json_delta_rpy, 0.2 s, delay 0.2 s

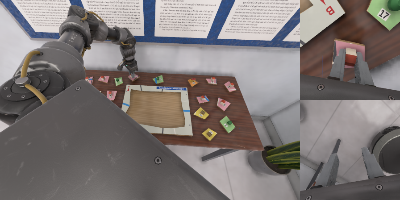R 400 -497 882, 0 0 -100, -100 6 0, 44. L 509 556 811, 1 1 -100, 20 98 1, 18. Base. Head 40 57. Camera 104 45 1475, 41 35 -84, 64 -77 0

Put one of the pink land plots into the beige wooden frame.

{"left": {"position": {"x": -4.9, "y": -23.3, "z": 11.7}, "rotation": {"roll": 0.1, "pitch": -0.3, "yaw": -19.1}, "grip": 0.11}}
